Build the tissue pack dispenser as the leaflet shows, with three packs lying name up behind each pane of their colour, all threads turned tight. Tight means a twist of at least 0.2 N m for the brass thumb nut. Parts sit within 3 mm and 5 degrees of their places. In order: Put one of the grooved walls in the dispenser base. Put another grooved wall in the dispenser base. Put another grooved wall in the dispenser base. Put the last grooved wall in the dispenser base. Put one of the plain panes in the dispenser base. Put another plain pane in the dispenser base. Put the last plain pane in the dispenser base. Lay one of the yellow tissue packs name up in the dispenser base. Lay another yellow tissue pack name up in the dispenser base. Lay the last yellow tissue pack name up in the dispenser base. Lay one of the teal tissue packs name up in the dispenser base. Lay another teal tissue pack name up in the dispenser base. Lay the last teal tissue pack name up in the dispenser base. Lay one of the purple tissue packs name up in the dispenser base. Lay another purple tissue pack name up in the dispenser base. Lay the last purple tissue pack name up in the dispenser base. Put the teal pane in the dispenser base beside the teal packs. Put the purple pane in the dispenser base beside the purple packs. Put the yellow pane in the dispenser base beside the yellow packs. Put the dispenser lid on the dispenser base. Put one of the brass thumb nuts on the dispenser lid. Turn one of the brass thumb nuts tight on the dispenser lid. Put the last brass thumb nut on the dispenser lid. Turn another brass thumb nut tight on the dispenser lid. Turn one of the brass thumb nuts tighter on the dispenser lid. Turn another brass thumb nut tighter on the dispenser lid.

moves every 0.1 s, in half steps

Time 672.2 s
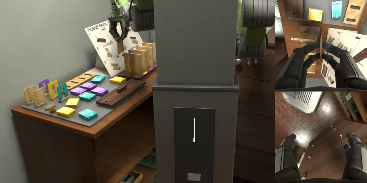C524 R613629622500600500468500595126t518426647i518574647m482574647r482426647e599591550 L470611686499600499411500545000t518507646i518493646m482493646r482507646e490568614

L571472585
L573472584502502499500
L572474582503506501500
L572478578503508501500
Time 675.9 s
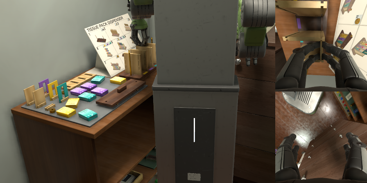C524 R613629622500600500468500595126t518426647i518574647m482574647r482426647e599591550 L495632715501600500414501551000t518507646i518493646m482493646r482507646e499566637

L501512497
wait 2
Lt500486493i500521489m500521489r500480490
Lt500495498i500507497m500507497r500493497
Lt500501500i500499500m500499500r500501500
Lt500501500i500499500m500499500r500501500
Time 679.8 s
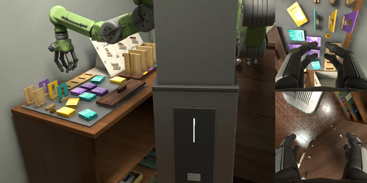C524 R613629622500600500468500595126t518426647i518574647m482574647r482426647e599592550 L405631625501600500415500553016t518516646i518484646m482483646r482516646e472578588

L419516418
L419516418
L419518418
L423518422499502503500
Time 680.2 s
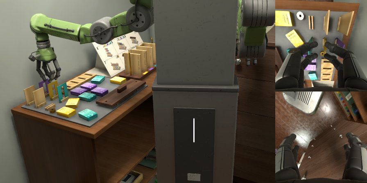C524 R613629621500600500468500595126t518426647i518574647m482574647r482426647e599592550 L387635608501600500415500553016t518516646i518484646m482483646r482516646e461577584

L429514428
L446510446
L466506463
L485502483
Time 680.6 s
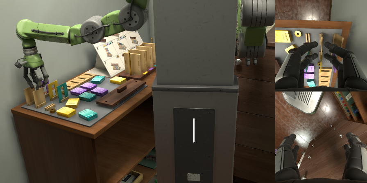C524 R613629621500600500468500595126t518426647i518574647m482574647r482426647e599592550 L377637598500600500415500553016t518516646i518484646m482483646r482516646e453574581

hold
hold
hold
hold
L502500499
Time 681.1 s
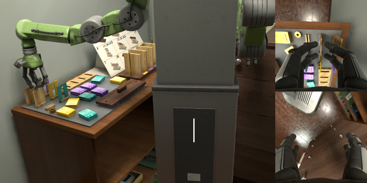C524 R613629621500600500468500595126t518426647i518574647m482574647r482426647e599592550 L377637598500600500415500553016t518516646i518484646m482483646r482516646e452574581

L502506499
L504516500
L504524500
L503528501
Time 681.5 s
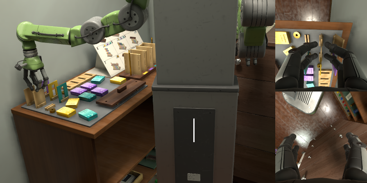C524 R613629621500600500468500595126t518426647i518574647m482574647r482426647e599592550 L377640598500600500415500553016t518516646i518484646m482483646r482516646e452575581

L503522501
L502510499
hold
hold
hold
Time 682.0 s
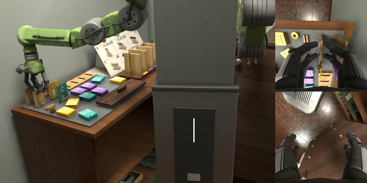C524 R613629621500600500468500595126t518426647i518574647m482574647r482426647e599592550 L377644598500600500415500553016t518516646i518484646m482483646r482516646e452576581

hold
hold
L502498499
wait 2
Lt500496500i500504500m500504500r500495500
hold
L502498499i500504500m500504500
Lt500496500i500504500m500505500r500495500
